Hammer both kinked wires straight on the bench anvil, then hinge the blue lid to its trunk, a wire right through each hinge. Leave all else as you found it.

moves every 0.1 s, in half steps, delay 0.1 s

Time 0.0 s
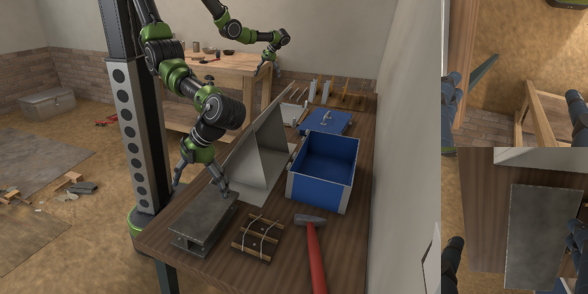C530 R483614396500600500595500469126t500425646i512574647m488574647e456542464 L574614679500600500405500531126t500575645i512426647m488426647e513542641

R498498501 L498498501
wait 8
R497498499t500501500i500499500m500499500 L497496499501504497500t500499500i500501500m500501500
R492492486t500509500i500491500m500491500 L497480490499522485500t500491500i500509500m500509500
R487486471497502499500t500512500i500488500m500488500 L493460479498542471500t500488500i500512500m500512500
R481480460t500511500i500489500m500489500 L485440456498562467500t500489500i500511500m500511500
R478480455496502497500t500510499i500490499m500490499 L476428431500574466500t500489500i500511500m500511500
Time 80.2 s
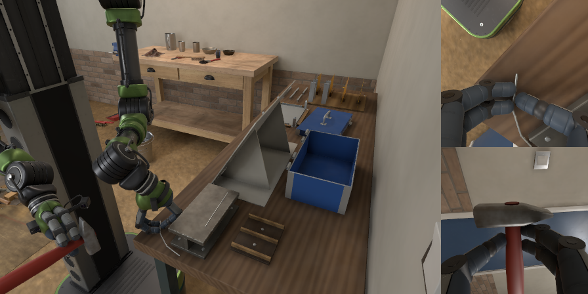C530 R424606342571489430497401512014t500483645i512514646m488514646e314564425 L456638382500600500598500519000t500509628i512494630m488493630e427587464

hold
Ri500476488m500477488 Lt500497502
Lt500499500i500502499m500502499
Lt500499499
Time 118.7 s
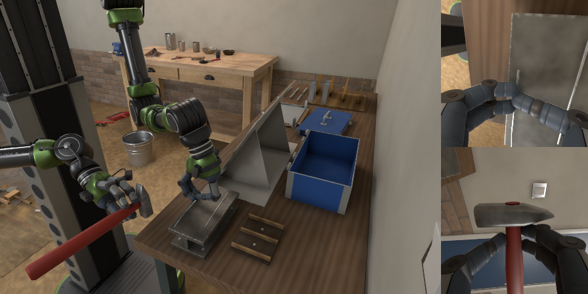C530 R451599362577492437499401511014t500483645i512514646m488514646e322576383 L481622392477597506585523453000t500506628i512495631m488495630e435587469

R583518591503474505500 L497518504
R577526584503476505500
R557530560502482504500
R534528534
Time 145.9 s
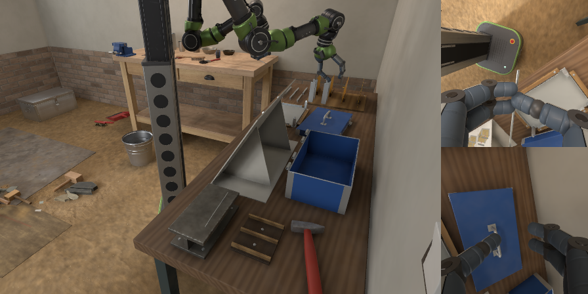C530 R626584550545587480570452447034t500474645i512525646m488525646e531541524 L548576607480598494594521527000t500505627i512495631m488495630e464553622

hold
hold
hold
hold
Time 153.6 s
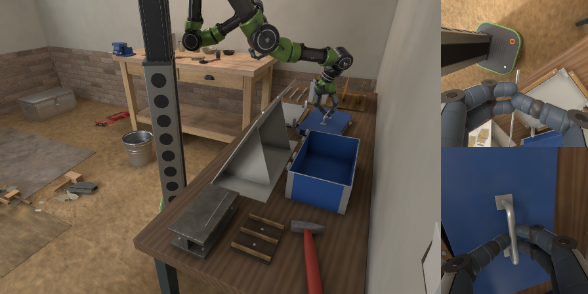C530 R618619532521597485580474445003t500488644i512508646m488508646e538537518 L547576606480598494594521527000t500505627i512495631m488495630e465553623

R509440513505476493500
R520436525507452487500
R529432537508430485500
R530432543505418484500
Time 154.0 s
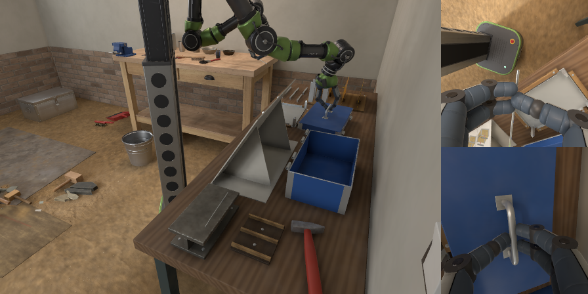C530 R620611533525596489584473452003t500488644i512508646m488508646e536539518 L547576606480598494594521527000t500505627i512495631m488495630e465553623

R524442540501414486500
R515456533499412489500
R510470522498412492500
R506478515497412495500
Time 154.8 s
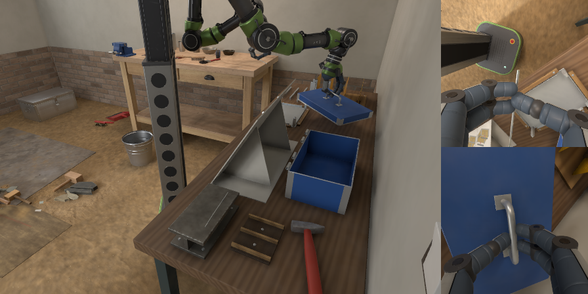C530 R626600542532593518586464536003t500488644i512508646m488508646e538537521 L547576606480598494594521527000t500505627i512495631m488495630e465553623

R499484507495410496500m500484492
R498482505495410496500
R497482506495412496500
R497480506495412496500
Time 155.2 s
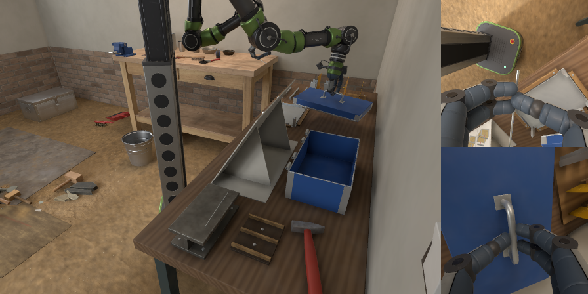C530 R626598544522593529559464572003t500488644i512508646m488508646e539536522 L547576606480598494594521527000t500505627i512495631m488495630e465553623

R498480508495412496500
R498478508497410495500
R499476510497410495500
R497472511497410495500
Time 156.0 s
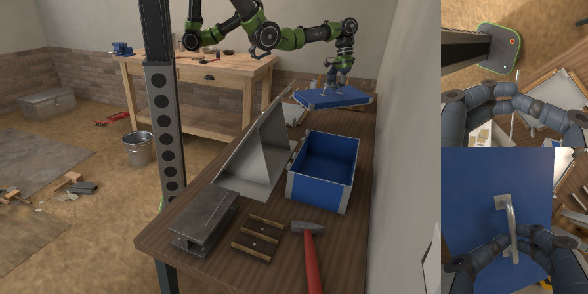C530 R625592547494594534474466590003t500488644i512508646m488508646e540535523 L547576606480598494594521527000t500505627i512495631m488495630e465553623

R497460520497412495500
R498456522497412495500
R498452526497410495500
R500450530495410496500
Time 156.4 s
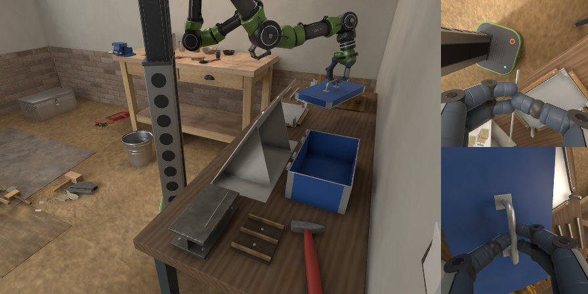C530 R625587550481594527435468568003t500488644i512508646m488508646e540535525 L547576606480598494594521527000t500505627i512495631m488495630e465553623

R500448534495410496500
R504446537493412495500
R509450545492412493500t500517492
R513458550492416493500
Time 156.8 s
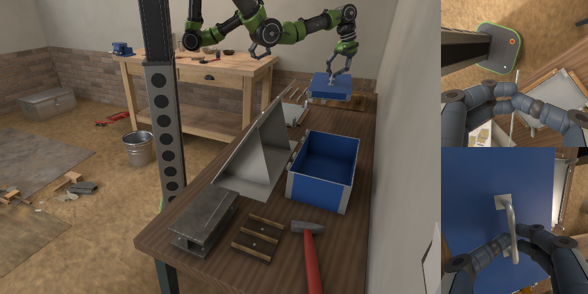C530 R625580554473595513410470531003t500488644i512508646m488508646e542533528 L547576606480598494594521527000t500505627i512495631m488495630e465553623

R510470540493438495500
R506482524
hold
hold
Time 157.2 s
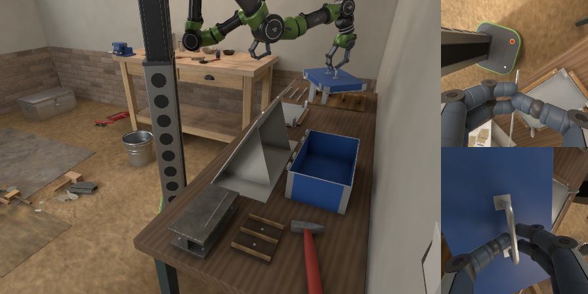C530 R627575561474596499404474497003t500488644i512508646m488508646e544530532 L547576607480598494594521527000t500505627i512495631m488495630e465553623

hold
hold
hold
hold
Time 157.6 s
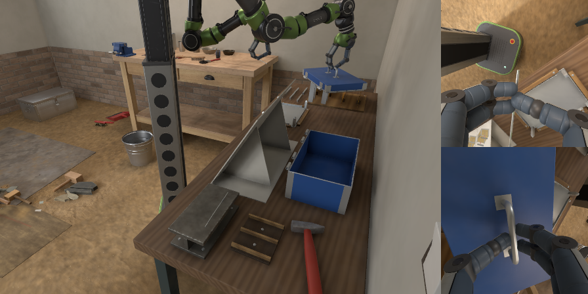C530 R627575561474597498404474496003t500488644i512508646m488508646e544530532 L547576606480598494594521527000t500505627i512495631m488495630e465553623

R497498499
hold
hold
hold
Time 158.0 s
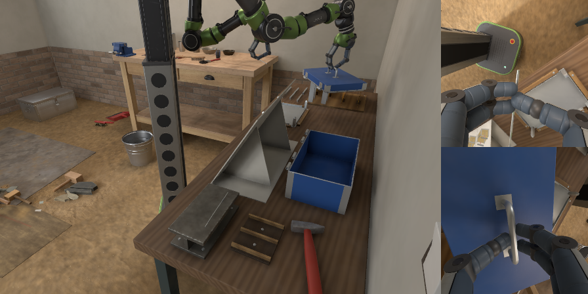C530 R627575561474597498404474496003t500488644i512508646m488508646e544530532 L547576607480598494594521527000t500505627i512495631m488495630e465553623

R495496498500498500500
hold
R497496499
hold
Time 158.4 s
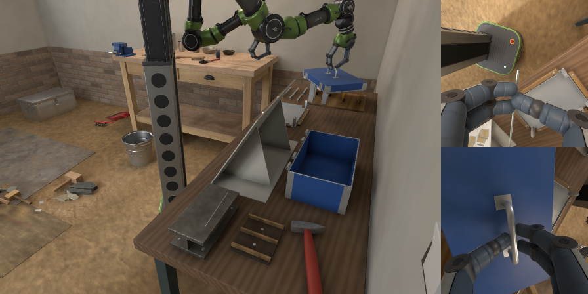C530 R627575561474596498404474495003t500488644i512508646m488508646e544530532 L547576607480598494594521527000t500505627i512495631m488495630e465553623

Rm500483491 B500498497
B498492487
B496484472
B493475458
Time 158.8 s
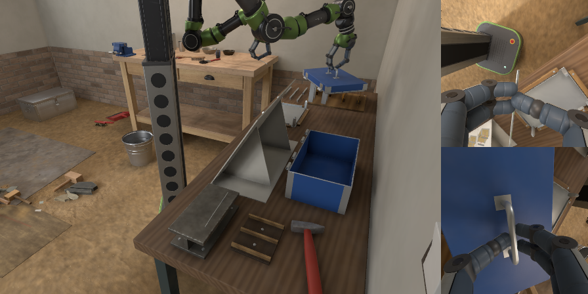C530 R627575558474596498404474496003t500488644i512508646m488508646e544530530 L548576605480598494594521526000t500505627i512495631m488495630e465553622

B491467446
B489461436
B488457428
B487455424
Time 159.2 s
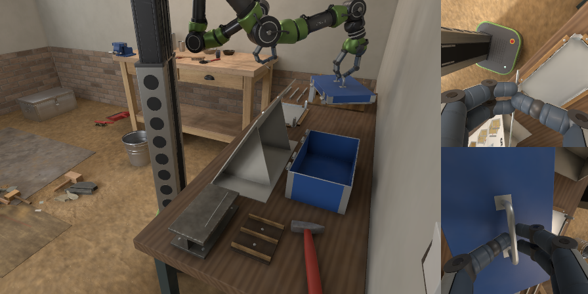C530 R622575521474596502404474510003t500488644i512508646m488508646e535530505 L550576578479598497597521512000t500505627i512495631m488495630e471553608

B487455423
B487457425
B488460431
B489464439
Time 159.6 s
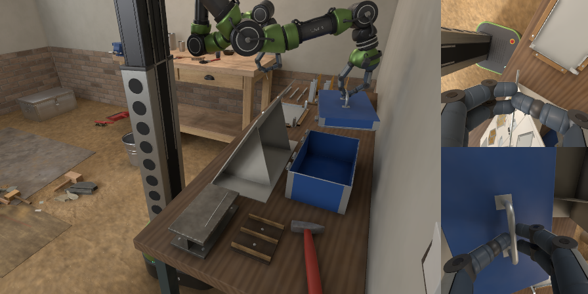C530 R603575467475596508409474531003t500488644i512508646m488508646e515530471 L546576539479598502597521490000t500505627i512495631m488495630e476553586

B492470450
B494478462
B497487477
R503496510
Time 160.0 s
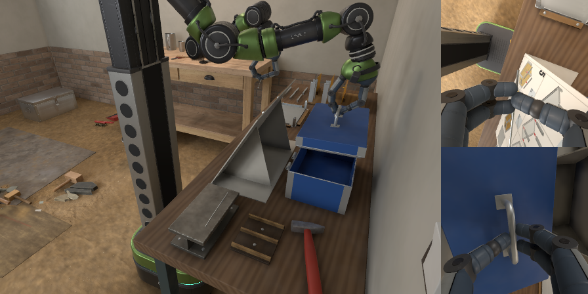C530 R583575433477596512414474545003t500488644i512508646m488508646e498530451 L538576513480598506595521475000t500505627i512495631m488495630e476553570

hold
hold
hold
hold
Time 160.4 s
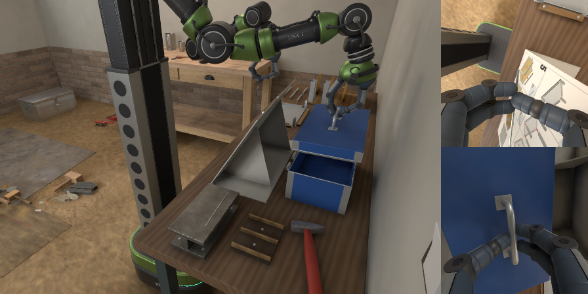C530 R583575432476596512415474546003t500488644i512508646m488508646e496530450 L538576512480598505594521474000t500505627i512495631m488495630e476553569

hold
R495500498 L523478501499496498500
R499508503 L558458510497490499500
R501514506 L587442514493486499500
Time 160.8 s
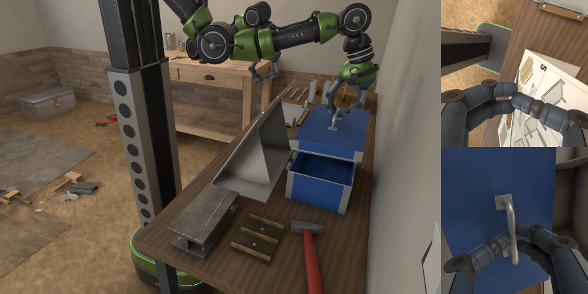C530 R582575431477596512415474546003t500488644i512508646m488508646e496530450 L538576512480598505594521474000t500505627i512495631m488495630e476553569

R502516508501498502500 L598438513490484499500
R502516508 L605442509487486498500
R499516507 L608450508485488497500
R498516505 L611470508483490498500
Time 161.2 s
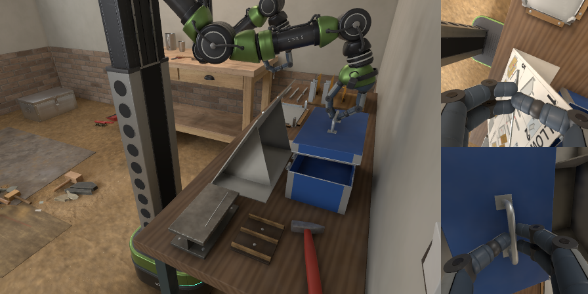C530 R583578432476596512415473545003t500488644i512508646m488508646e496530450 L553567513480598499596519481000t500505627i512495631m488495630e486554560

R497516506501500502500 L612492510483494498500
R498516505 L608522510486498499500
R498516505 L599548510488500499500
R500518504 L584572509496504500500
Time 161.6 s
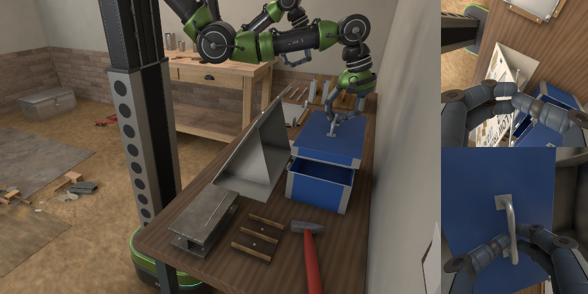C530 R583581433475596512415472545003t500488644i512508646m488508646e496530450 L570564514481598490597517483000t500505627i512495631m488495630e497553554

R499516503500498500500 L571590505500506500500
R499518503 L552602499506508499500
R496516502 L538610495511510499500
R496516502 L524616489513510500500
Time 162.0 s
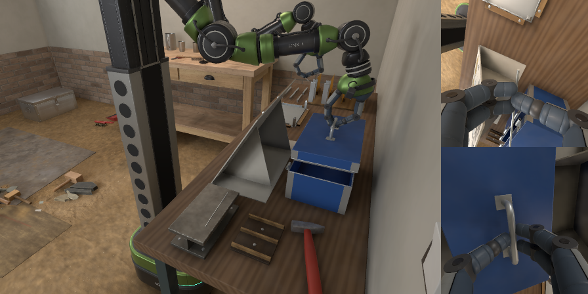C530 R583585433474596512415472545003t500488644i512508646m488508646e497530450 L583577515480597489596518480000t500505627i512495631m488495630e502552554

R496516502 L515618485517508498500
R496518502501500502500 L505618479520508499500
R498516501 L498612479520508496500
R498510501 L495582482
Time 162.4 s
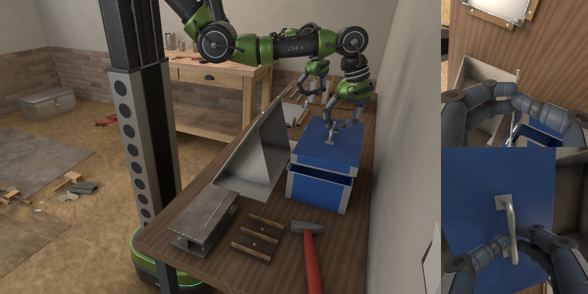C530 R583588434474596512415471544003t500488644i512508646m488508646e497530450 L587595513479598498595520477000t500505627i512495631m488495630e503552552

R497504499 L494548489510504497500
L495518496504500498500
hold
hold
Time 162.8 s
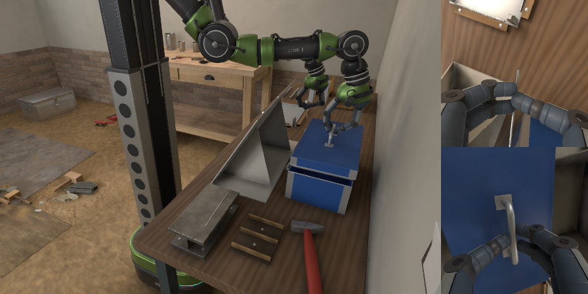C530 R583590434474596513415471544003t500488644i512508646m488508646e497529450 L586606511480598505595521476000t500505627i512495631m488495630e503552551

hold
hold
hold
R498494501
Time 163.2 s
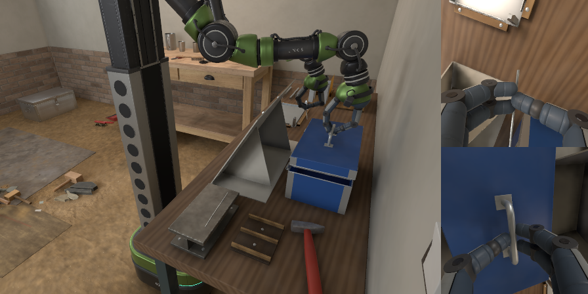C530 R583590434474596513415471544003t500488644i512508646m488508646e497529450 L586606511480598505595521476000t500505627i512495631m488495630e503552551

L497496499
R498494501
hold
hold
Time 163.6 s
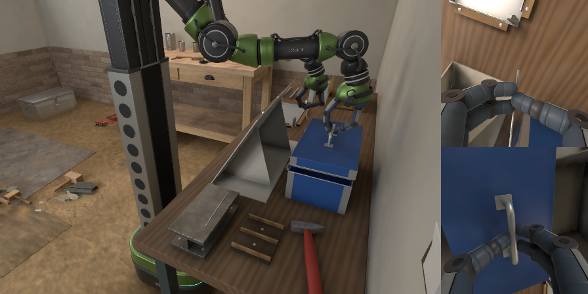C530 R583590434474596513415471544003t500488644i512508646m488508646e497529450 L586606511480598505595521476000t500505627i512495631m488495630e503552551

hold
R497506504502502499500
R497514506504502500500
R497518506
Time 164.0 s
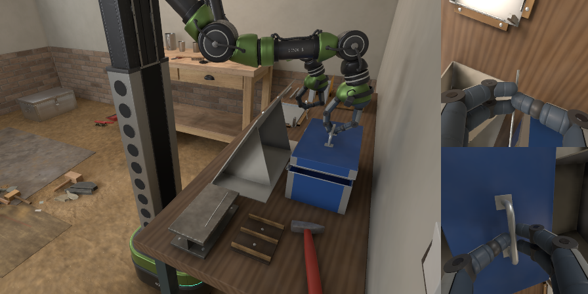C530 R583590434474596513415471544003t500488644i512508646m488508646e497529450 L586606511480598505595521476000t500505627i512495631m488495630e503552551

R497516504504502500500
R497510499
R495506496
R497502499
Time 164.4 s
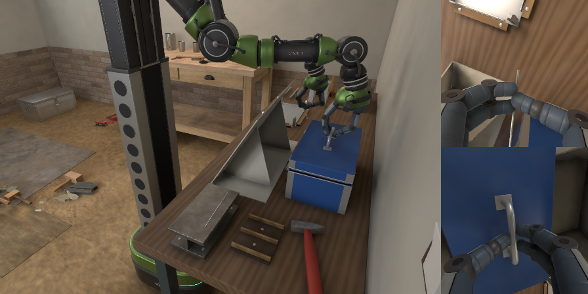C530 R583594435474595515416469544003t500488644i512508646m488508646e497529450 L586606511480598505595521476000t500505627i512495631m488495630e503552551

R498502505
R498502505
R497504504
R497508499
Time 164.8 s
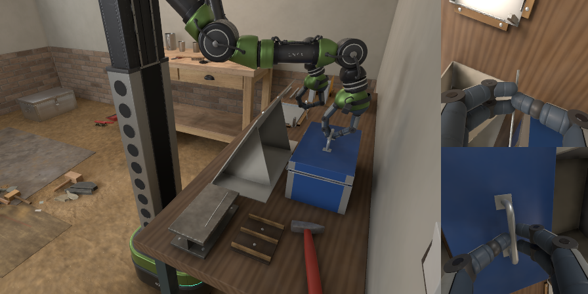C530 R583595435474595516416469545003t500488644i512508646m488508646e498529450 L586606511480598505595521476000t500505627i512495631m488495630e503552551

R497514499
R498518501
R496520502
R496520502t500516493i500483492m500482491
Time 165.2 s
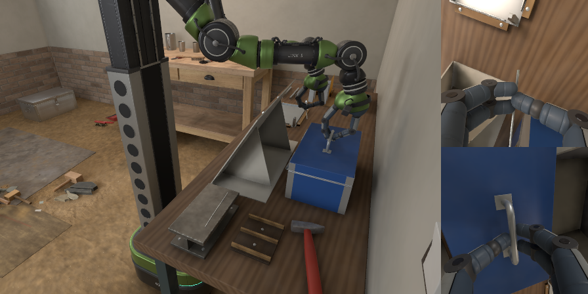C530 R583596434474595516416470545003t500488644i512508646m488508646e498528450 L586606511480598505595520476000t500505627i512495631m488495630e503552551

Lt500484486i500514492m500513492
hold
Rt500511495i500491496m500492497
Rt500513493
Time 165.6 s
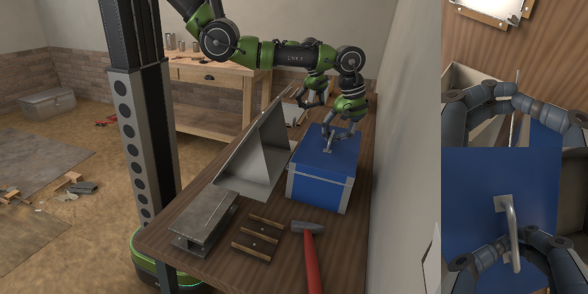C530 R583599435473595516416469544000t500494642i512501643m488501643e498528450 L586606511480598505595521476000t500505627i512495631m488495630e503552551

hold
R497496499t500494503i500507503m500507503
Rt500496502i500506502m500505502
Rt500497501i500504501m500504501
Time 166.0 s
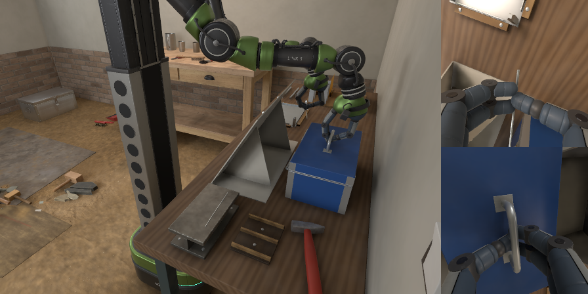C530 R583599435474595516416469545000t500494642i512502644m488502644e498528450 L586606511480598505595520476000t500505627i512495631m488495630e503552551

Rt500490501i500511501m500511501
R496500500t500483501i500518501m500518501
Ri500517501m500517501
hold
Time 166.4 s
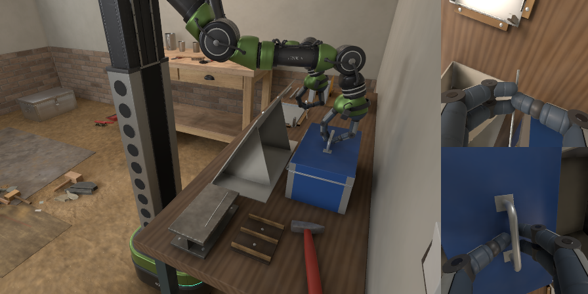C530 R583599435474595516416470545012t500484644i512513646m488513646e498528450 L586606511480598505595521476000t500505627i512495631m488495630e503552551

hold
hold
Ri500501500m500501500
Ri500501500
Rt500499501
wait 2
